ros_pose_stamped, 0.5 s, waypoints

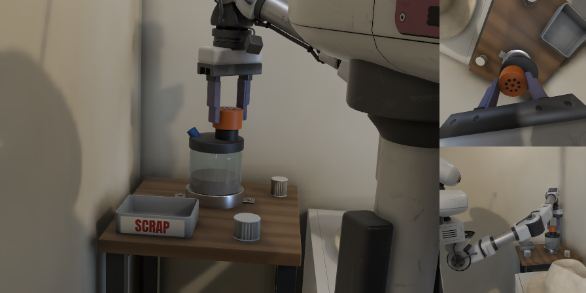R 837 26 1011, 1 1 -100, -34 94 0, 53. Base. Camera -268 428 1221, 92 -32 -22, -32 -95 4
pose: {position: {x: 0.8369, y: 0.0258, z: 1.0113}, orientation: {x: -0.171, y: 0.985, z: 0.002, w: 0.003}}
gripper: {position: 0.0528}
base: {forward: 0.0000, left: 0.0000, turn_left: 0.000}

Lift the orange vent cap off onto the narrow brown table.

pose: {position: {x: 0.8275, y: 0.0219, z: 1.0561}, orientation: {x: -0.081, y: 0.997, z: 0.002, w: 0.004}}
gripper: {position: 0.0430}
base: {forward: -0.0001, left: 0.0000, turn_left: 0.000}
